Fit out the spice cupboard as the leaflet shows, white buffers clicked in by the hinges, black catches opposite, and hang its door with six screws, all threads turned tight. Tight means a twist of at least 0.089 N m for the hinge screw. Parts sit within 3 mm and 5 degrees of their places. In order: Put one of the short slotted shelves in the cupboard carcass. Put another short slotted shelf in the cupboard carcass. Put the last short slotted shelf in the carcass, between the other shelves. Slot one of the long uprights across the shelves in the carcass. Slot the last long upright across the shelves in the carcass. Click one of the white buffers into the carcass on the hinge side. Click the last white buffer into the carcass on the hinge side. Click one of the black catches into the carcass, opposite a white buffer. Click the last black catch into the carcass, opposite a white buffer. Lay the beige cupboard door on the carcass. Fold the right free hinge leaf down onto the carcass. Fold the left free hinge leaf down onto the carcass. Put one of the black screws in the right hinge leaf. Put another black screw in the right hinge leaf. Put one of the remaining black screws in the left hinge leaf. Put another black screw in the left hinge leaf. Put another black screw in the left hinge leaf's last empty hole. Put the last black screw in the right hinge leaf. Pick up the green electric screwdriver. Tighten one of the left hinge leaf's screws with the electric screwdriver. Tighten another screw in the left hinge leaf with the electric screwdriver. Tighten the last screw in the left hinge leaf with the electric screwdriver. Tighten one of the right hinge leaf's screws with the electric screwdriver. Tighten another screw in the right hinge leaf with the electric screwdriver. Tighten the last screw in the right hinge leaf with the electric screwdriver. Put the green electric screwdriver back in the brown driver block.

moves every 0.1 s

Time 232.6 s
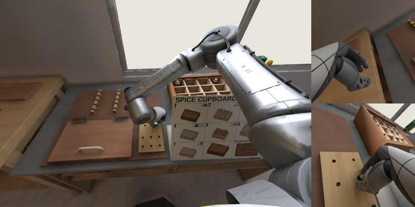C546 R500634345500600500564500577011t515532634i516571635m507546580r489543571e550538349 L341590325500600500531500405024t515470634i526430635m506430636r489456571e346568217 E487546

hold
Rt500503500i500496500
Rt500503500i500496500
Rt500503500i500496500
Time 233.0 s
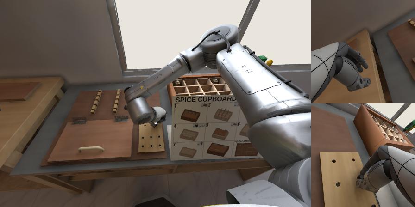C546 R500634345500600500564500577005t516535634i517566635m507546580r489543571e550538349 L341590325500600500531500405024t515470634i526430635m506430636r489456571e346568217 E487546

Rt501503500i501496500
Rt500501500i500498500
Rt500505498i501495498m500501498r500500499
Rt501509497i502491497m500500496r500500497
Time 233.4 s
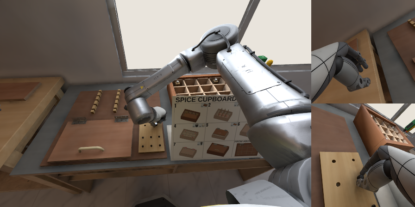C546 R500634345500600500564500577003t516536634i517564635m507547579r489543571e550538349 L341590325500600500531500405024t515470634i526430635m506430636r489456571e346568217 E487546

R501492499t501511496i502490496
R502479499t501510497i501490497m500500497r500500497
R503464501t501510497m500500497r500500497
R505453504500501500500t501510497m500500497r500500497
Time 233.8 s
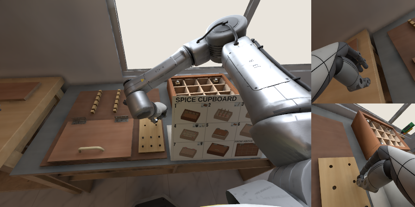C546 R500624345500600500564500577002t516537634i517564635m507547575r489544566e552532348 L341590325500600500531500405024t515470634i526430635m506430636r489456571e346568217 E487546

R511448509500502500500t501510498m500500497r500500497
R518449516500504500500t501510498m500500497r500501497
R526458525500506500500t501510497m500500497r500501497
R533470533500508500500
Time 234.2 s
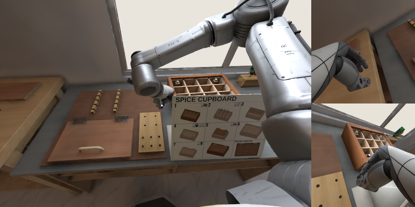C546 R508605354500600501569500573002t516537634i517564635m507547571r489544563e564518345 L341590325500600500531500405024t515470634i526430635m506430636r489456571e346568217 E487546

R539482538500510500500t501510497m500500497r500501498
R541492540500510500500
R542499540500510500500
R543502538500510500500t501510497m500501499r500501499
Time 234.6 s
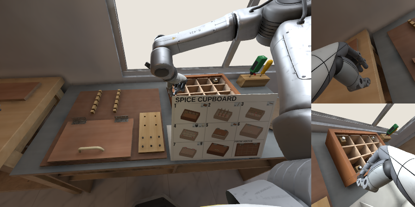C546 R524602370500600500578501562002t516537634i517564635m507547569r489545561e580517341 L341590325500600500531500405024t515470634i526430635m506430636r489456571e346568217 E487546

R546502536501511500500e526503492
R549502533501511500500
R551501528501511500500
R554502523501511499500
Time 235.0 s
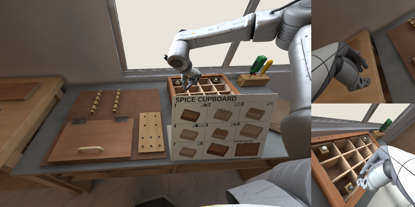C546 R544603383500600500587501549003t516537634i517564635m507548568r489546560e592518337 L341590325500600500531500405024t515470634i526430635m506430636r489456571e346568217 E487546

R556502517501511499500
R557502512500511500500
R558502507500511500500
R559502503501511500500
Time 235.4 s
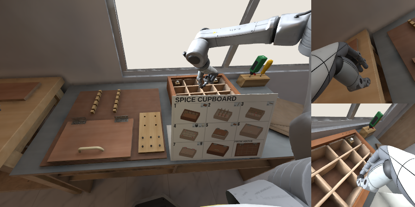C546 R568604388500600500594500534003t516537634i517564635m507548568r489546560e604520330 L341590325500600500531500405024t515470634i526430635m506430636r489456571e345568217 E487546

R559501499501511500500e526500481
R558502496500510500500
R556502495500510500500
R554504494500509499500
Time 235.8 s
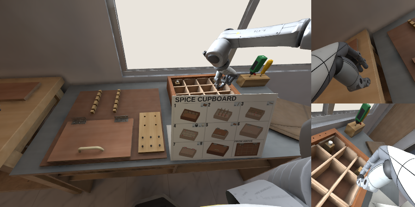C546 R591605387499600500598501520003t516537634i517564635m507548568r489546560e616520322 L341589325500600500531500405024t515470634i526430635m506430636r489456571e345568217 E487546

R549508495500509499500
R544512496500508500500
R534517496500506500500
R520520497
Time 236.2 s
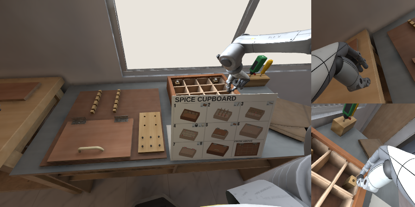C546 R607611386499600499599501510003t516537634i517564635m507548568r489546560e622523316 L341589325500600500531500405024t515470634i526430635m506430636r489456571e345568217 E487546

R509517498501501499500
hold
R500501499
hold
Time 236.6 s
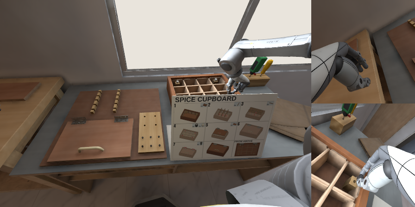C546 R609615386500600500599500510003t516537634i517564635m507548568r489546560e623525316 L341589325500600500531500405024t515470634i526430635m506430636r489456571e345568217 E487546

hold
hold
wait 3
R499503499
R499508499
